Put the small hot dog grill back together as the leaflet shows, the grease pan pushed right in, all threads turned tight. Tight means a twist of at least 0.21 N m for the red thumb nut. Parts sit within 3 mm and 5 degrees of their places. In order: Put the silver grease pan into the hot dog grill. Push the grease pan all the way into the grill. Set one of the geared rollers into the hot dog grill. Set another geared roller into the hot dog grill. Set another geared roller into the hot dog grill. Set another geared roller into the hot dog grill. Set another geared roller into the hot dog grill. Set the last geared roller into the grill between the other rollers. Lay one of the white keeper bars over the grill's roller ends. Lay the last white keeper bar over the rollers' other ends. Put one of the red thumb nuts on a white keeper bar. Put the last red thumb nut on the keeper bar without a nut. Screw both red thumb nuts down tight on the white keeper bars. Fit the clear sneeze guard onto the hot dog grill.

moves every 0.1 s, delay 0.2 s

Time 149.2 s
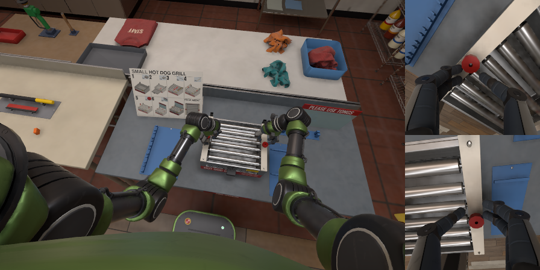C562 R579715353500600500598500483030t500479644i512526646m488526647e568648270 L511715356499600500588501547029t500520644i512474646m488474647e455654271

R491500465m500495499 L485499529t500504501i500506499
R495500468m500494498 L483498526i500507499
R509500480m500496499 L479498509
R523500497i500494499m500499500 L478498487i500501500m500507499
R527499516i500495499 L487500469i500499500
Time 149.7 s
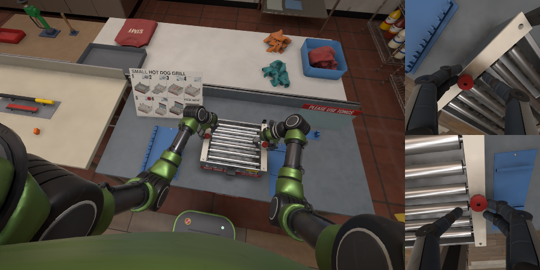C562 R576715343500600500598500483038t500474645i512531647m488526646e564652260 L506715366499600500588501547038t500527645i512474646m488469647e457652278

R519499528i500498500m500501500 L502500464m500501500
R500499533 L522499471
R484498533i500501500 L534501481
R479499515 L527500498t500494499
R481499495 L512499513t500498499
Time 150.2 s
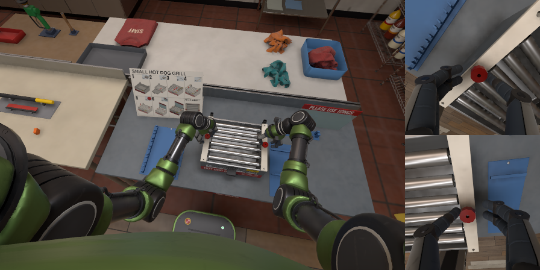C562 R583715350500600500599500483037t500471646i512525646m488526646e568649266 L506715357500600500588500547038t500530646i512474646m488475647e454654270

R488499479 L496499522
R491499470m500499500 L487498527t500501500
R491500466m500495500 L484499529i500506500
R495500468 L483499526i500508499
R509500480i500496500 L479499509
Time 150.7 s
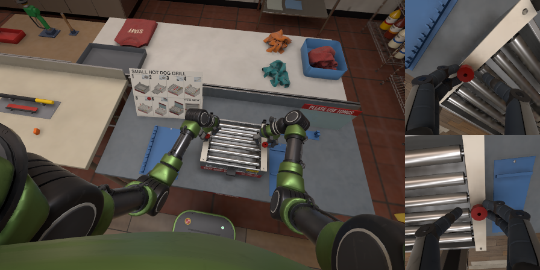C562 R577715348500600500598500483039t500473645i512527646m488530647e566650265 L509716362499600499588501547039t500527645i512469647m488473647e456653275

R524500497i500493499m500499500 L478498487i500501500m500506499
R528499516 L487499469m500506499
R519499528i500499500 L502499464m500502499
R499499534 L522499472i500499500m500499500
R484498534 L534501481t500496499m500499500
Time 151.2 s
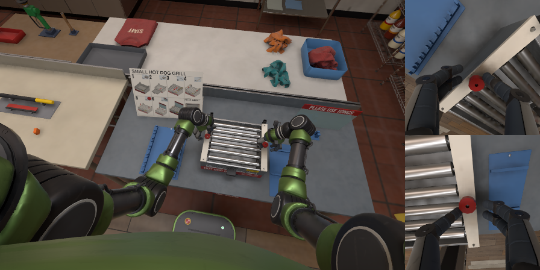C562 R582715344500600500598500483037t500472646i512525646m488525647e566651260 L503715361500600500588500547037t500529645i512475647m488475646e455653274

R479499516t500504499 L527500498t500494499
R482499495t500501500 L512499513t500498500
R488499478 L496499522
R490499470 L487498527
R491500466m500496499 L484499529i500506499
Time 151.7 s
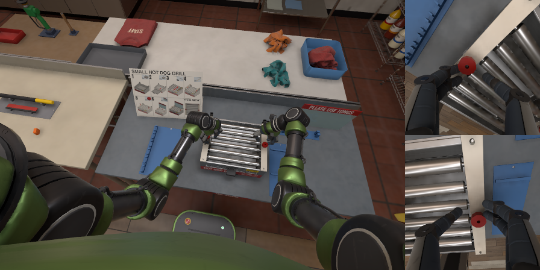C562 R578715352500600500598500483037t500473645i512526647m488528647e567648268 L510716358499600499588501547037t500527645i512470647m488474646e455653272

R495500468m500494499 L483499526i500508499
R509500480 L479499509
R524500497i500493499m500499500 L479498488i500501500m500506499
R527499516i500495499 L487499469i500499500m500505499
R519499528i500499500m500501500 L502499464m500502500
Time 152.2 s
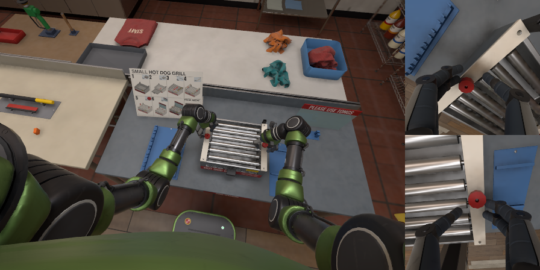C562 R578715342500600500598500483037t500473646i512528647m488525647e564652258 L505715366500600500588500547036t500527645i512475646m488472647e457652279

R499499533 L522499471m500500501
R484498533 L534501481m500499500
R479499516t500504499 L527500498t500495499
R482499495 L511499513
R488499479 L495499522
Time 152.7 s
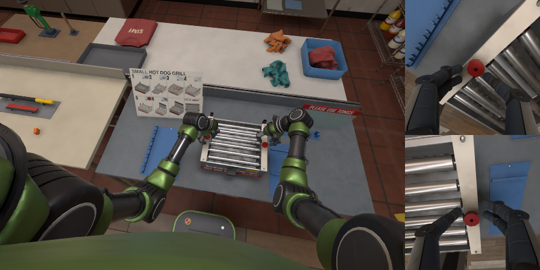C562 R581715352500600500598500483037t500472646i512526647m488526647e568649268 L509715356499600500588501547036t500528646i512474647m488474647e454654270

R491499470 L487498527
R491500466m500496499 L485499529t500501500i500506499
R495500468t500500501m500494499 L484499526i500507499
R509500480 L479499509m500504500
R524500497i500493498m500499500 L478498487i500501500m500507499
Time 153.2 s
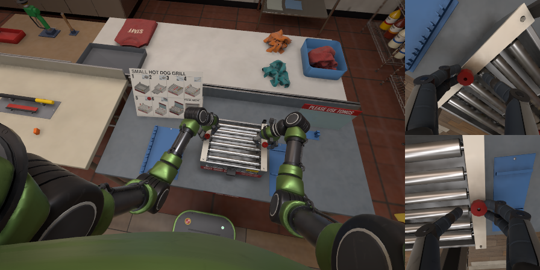C562 R577715346500600501598500483039t500473645i512531648m488528647e565651262 L508716364499600499588501547039t500527645i512473647m488469647e457652276

R527499516 L487499469
R519499528t500500499i500499499 L502499464i500499500m500502500
R499499533i500501500 L522499471m500500501
R484498533 L534501481t500496499m500499500
R479499516t500504499 L527500498t500494499
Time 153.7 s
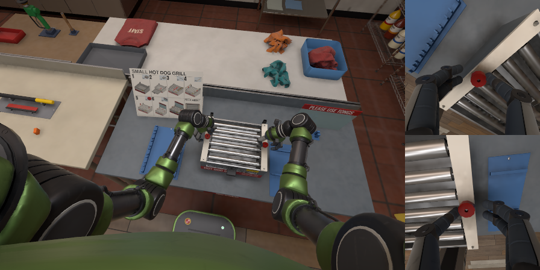C562 R583715347500600500599500483039t500469646i512525646m488526647e567650263 L504715359500600500588500547040t500532646i512475646m488475646e454654272

R482499495t500501500 L512499513t500498500
R488499479 L495499522
R491499470 L487498527
R491500466 L484499529i500506499
R495500468m500494499 L483499526i500507499
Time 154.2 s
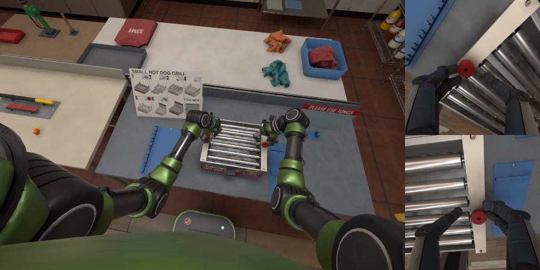C562 R577715350500600500598500483038t500473645i512526646m488531647e566649267 L510716359499600500588501547039t500527645i512468647m488474646e456653273

R509500480i500496500 L479499509
R524500497m500499500 L479498488i500501500m500506499
R527499516i500495500 L487500469
R521499526i500499500 L499499464m500502500
R512499523 L505499472
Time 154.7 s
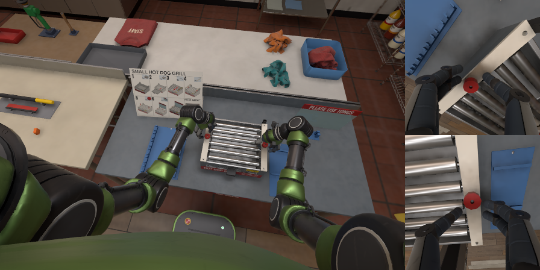C562 R580715343500600500598500483036t500473645i512526647m488526647e565652259 L503715364500600500588500547036t500527645i512475646m488473646e456652277

L505500480m500500501
Rt500506499 Lt500492499i500499500
Rt500507499 Lt500491498
Rt500507499 L499500497t500491498
Rt500508499 Lt500491498
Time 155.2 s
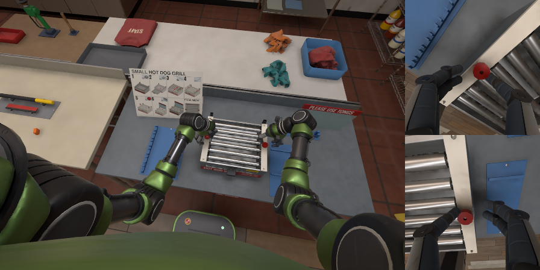C562 R584715350500600500598500483040t500469646i512526647m488526647e569649267 L504715356500600500588500547040t500532646i512474646m488474647e453654268

hold
Rt500508499 Lt500491498
Rt500508498
Rt500508498 Lt500491498
Rt500508498 Lt500491498
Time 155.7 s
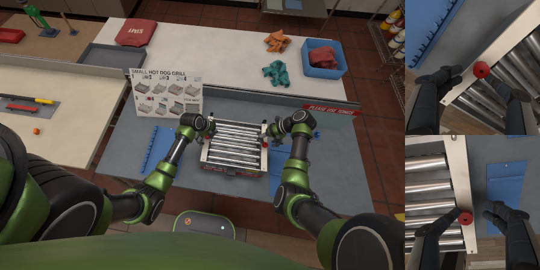C562 R584715350500600500598500483038t500471646i512526647m488526647e569649267 L505715355500600500589500547038t500529646i512474646m488474647e453654268

Rt500508498 Lt500490498
R499499498t500508498 L498499499
R490499505 L510499498
R478499514t500508498 L524499499t500490498
R475498509t500507498 L524499505
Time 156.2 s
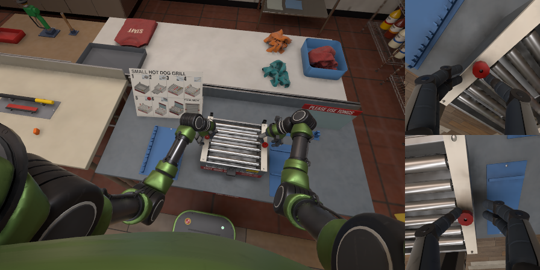C562 R584715350500600500598500482036t500472646i512526647m488526647e569649267 L505715355500600500589500546037t500528645i512474646m488474647e453654268

R479498496t500499500 L513499515t500501500
R487499481t500495502 L498500522t500506501
R491500471t500494502 L489499527t500507501
R491500466t500496501 L485499529t500505501i500505499
R493500466m500494499 L484498528i500507499
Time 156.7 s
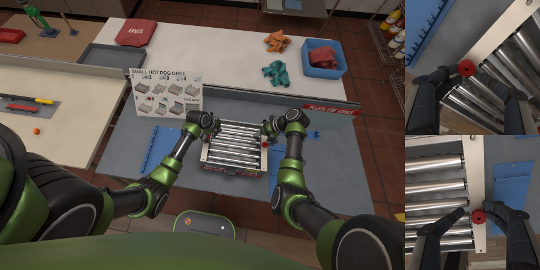C562 R578715351500600500598500483035t500476645i512526647m488531648e566649267 L510716359499600500588501547035t500523644i512469647m488474647e456653273

R506500477m500495499 L479498513i500506500m500502499
R521501492i500493499m500499500 L477499492i500502500m500507498
R528499513i500496499 L484500472i500499500
R523499526m500501500 L498500463m500501500
R514499524i500500499 L518499469
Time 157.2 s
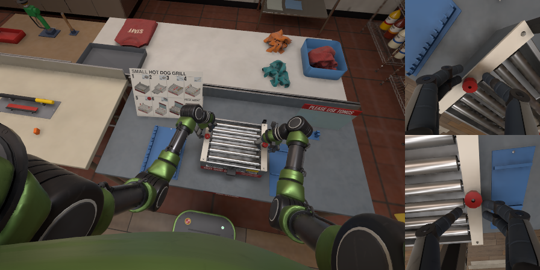C562 R580715343500600500598500483036t500473646i512526647m488525647e565652258 L503715364500600500588500547035t500527645i512475646m488474646e456652277

Ri500501500 L534501478
R505498509t500507499 L529501493t500494499
Rt500507499 L516499510t500497500
Rt500508498 L499499521t500499500
L490499526i500501500
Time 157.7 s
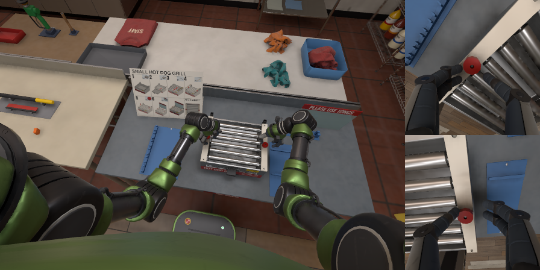C562 R584715350500600500599500483041t500468646i512526646m488526647e569649267 L510716356499600500588500547036t500527645i512474646m488474647e455654271

Rt500509498 L486499529i500504500
Rt500509498 L485498528i500506499
Rt500510498 L480498513
L478499491i500501500m500506499
Rt500510498 L485500471m500505499
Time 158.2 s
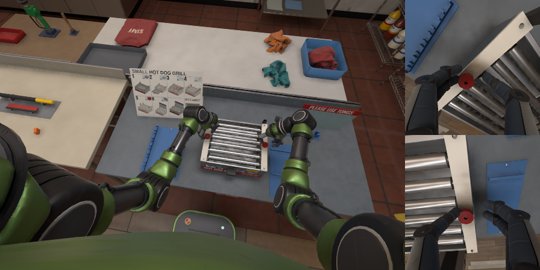C562 R584715350500600500598500483039t500470646i512526646m488526647e569649267 L507715366500600500588501547038t500527645i512474647m488470647e457652278

Rt500510498 L499499462m500501500
Rt500510498 L519498468
L535500477
L530501491t500494499
L516499509
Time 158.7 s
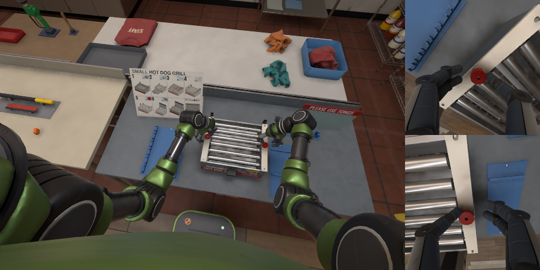C563 R584715349500600500598500483037t500472646i512526646m488526647e569649266 L506715357500600500588500547039t500531646i512474647m488474647e454654270

Rt500510498 L499499521
L490499527
Rt500511497 L486498530
L485499528i500505499
L481498512
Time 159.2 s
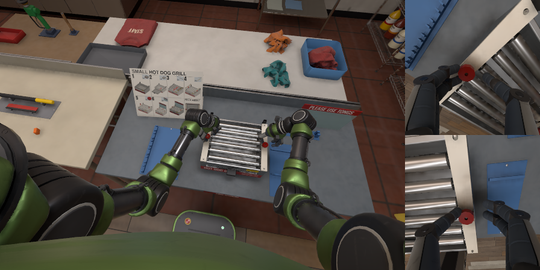C562 R584715350500600500598500483037t500472646i512526646m488526647e569649267 L509716361500600500588501547038t500527645i512471647m488473647e457653274

L479499490i500501500m500506499
Rt500511497 L486500470
L499499461m500501500
L519498468
L534500477t500498500
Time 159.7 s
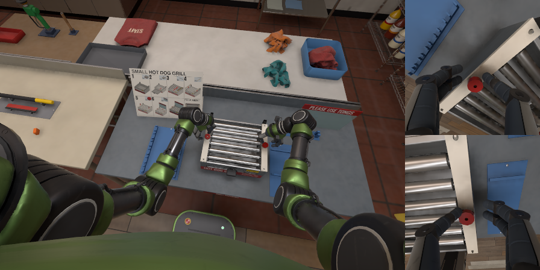C563 R584715349500600500598500483036t500473646i512526646m488526647e569649266 L503716361500600500588500547036t500527645i512474647m488474647e455653274

L530501492t500494499
L516499510
L500499521t500499500
L490499526
L486498530i500504499
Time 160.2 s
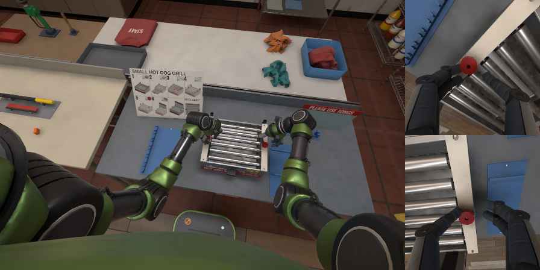C562 R584715350500600500598500483036t500472646i512526646m488526647e569649267 L511716357499600500588501547037t500527645i512472647m488474647e456654272

L485499528i500505499
L482498512m500503499
L479499490i500501500m500506499
Rt500511497 L486500470
L497499461m500501500
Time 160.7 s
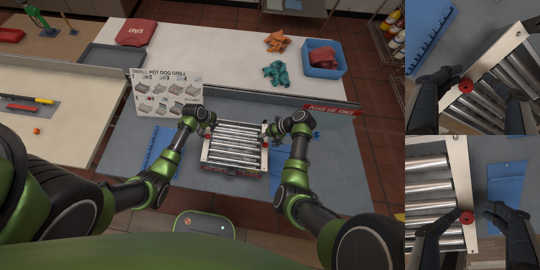C562 R584715350500600500598500482036t500473646i512526646m488526647e569649267 L506715366500600500588500547037t500527646i512474647m488471647e458652278

L505498468
hold
L504501485t500492498
Lt500491498
Lt500490498
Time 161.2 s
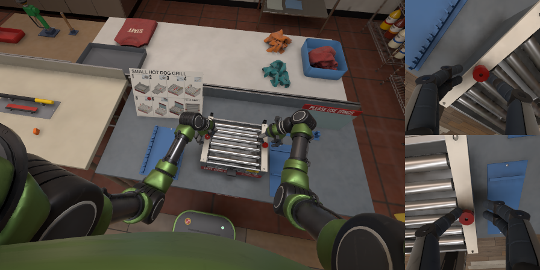C563 R584715349500600500598500483036t500473645i512526646m488526647e569649266 L504715356500600500588500547042t500534647i512474647m488474647e454654268

Lt500489498
R502499497t500508498i500498500m500497500 L499500498t500495499i500503500m500503500
R495499493t500502500i500495500m500495500 L502500504t500498499i500505500m500505500
R488499488t500501500m500495500 L506500512t500499499i500505500m500505500
R485499487t500501500i500495500m500495500 L507500514i500505500m500505500
Ri500496500m500495500 L505499512i500505500m500505500
